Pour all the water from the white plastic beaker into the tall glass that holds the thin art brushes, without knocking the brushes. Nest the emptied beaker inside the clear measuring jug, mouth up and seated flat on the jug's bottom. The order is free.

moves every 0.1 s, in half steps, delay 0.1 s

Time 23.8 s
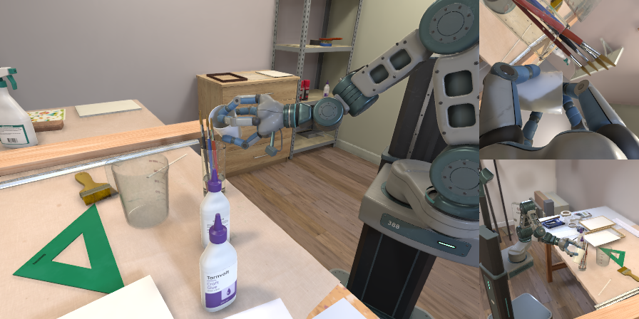C526 R491553431405513528491401514047t500443657i509500658m500510658r443500657e593495386

R495496528467496514500e476510540
R482514533467492512500
R462536540468488510500
R452552542468484510500
R446560541468484510500
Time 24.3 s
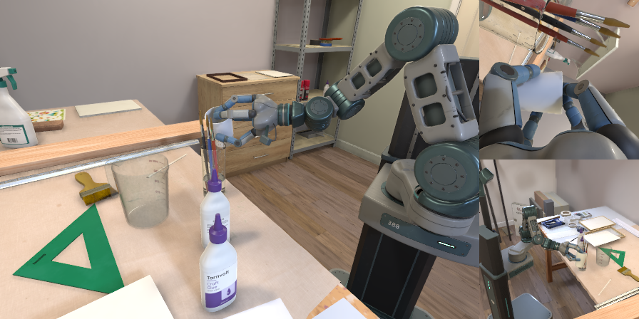C526 R484558439402509517499410543047t500443657i509500658m500510658r443500657e583504403

R442564540470484511500
R442562538470484509500
R444562539470484509500
R451560534472486507500
R462554528479488506500
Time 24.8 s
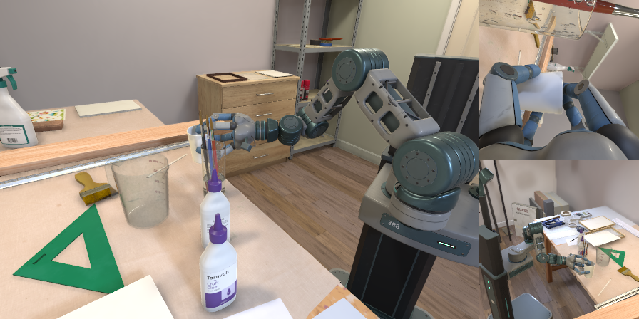C526 R470574449400504501498425566047t500443657i509500658m500510658r443500657e567525425

R477544516487492504500
R489536506
R496526499
R500516500500500500500
hold
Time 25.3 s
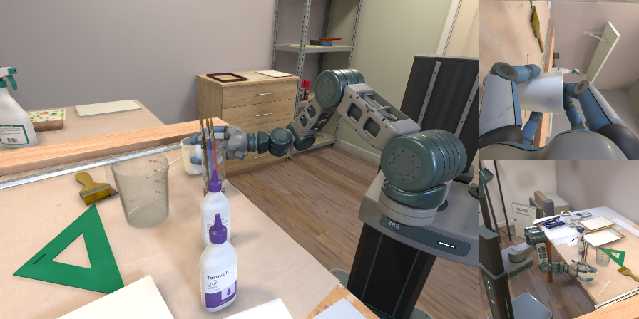C526 R466582451400502497497429570047t500443657i509500658m500510658r443500657e563534431

R500502500
hold
hold
Rt500505499i492500496m500492496r507500499
Rt500501500i501500500m500501500r499500500
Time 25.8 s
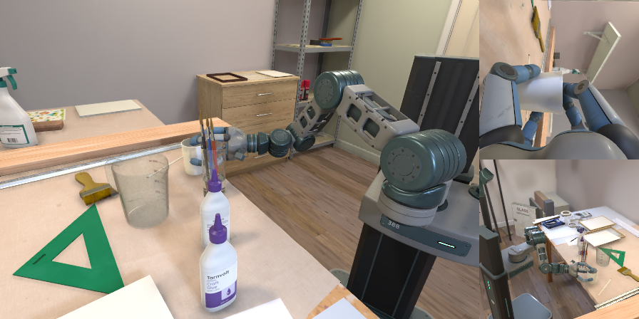C526 R466583451400502497497429570048t500443657i510500658m500510658r442500657e563534431

Rt500498500i502500500m500502500r498500500
Rt500496500i504500499m500504499r497500500
Rt500489500i514500499m500514499r491500500
Rt500476499i532500499m500534499r477500499
Rt500475500i553500500m500553500r472500500
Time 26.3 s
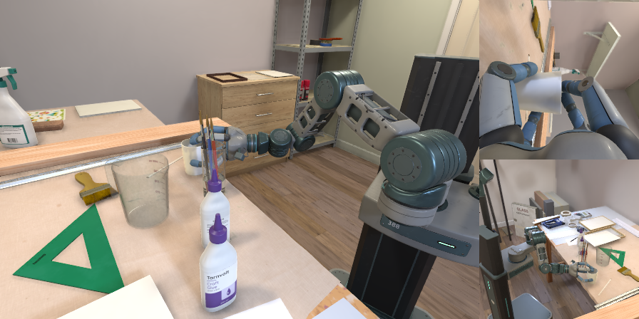C526 R466583451400502497497429570089t500425657i532500658m500533659r426500658e563534431

Rt500485500i548500499m500547499r483500500
Rt500499501r497500500
Rt500507500r507500500
Rt500509500r509500500
Rt500509500r510500500
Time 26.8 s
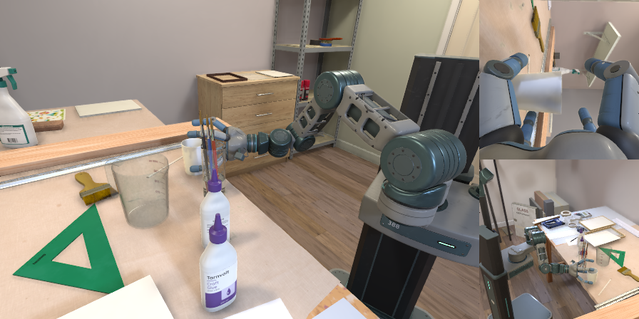C526 R466583451400502497497429570130t500422657i571500657m500571657r421500658e563534431

Rt500506500
hold
hold
hold
R502496500498500498500
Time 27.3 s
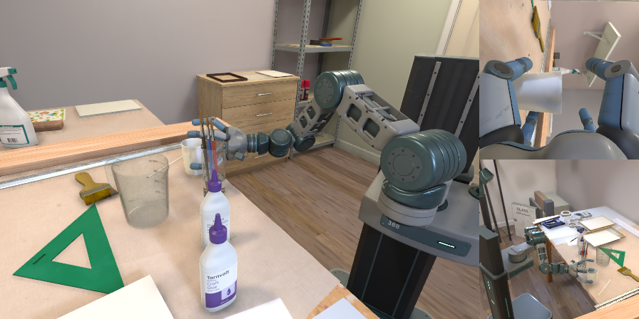C526 R466583451400502497497429570125t500428657i572500657m500572657r427500658e563534431

R504490501499500496500
R508476499500500490500
R512462500501500482500
R514452501501500474500
R512450500500500467500
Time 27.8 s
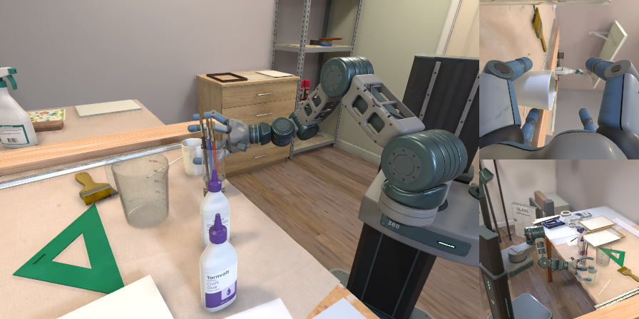C526 R469574452402517497486430570125t500428657i572500657m500572657r427500658e567521426

R508456499501500464500
R502466500501502462500
R492478501499504461500
R486488501499504463500
R482494501499504463500
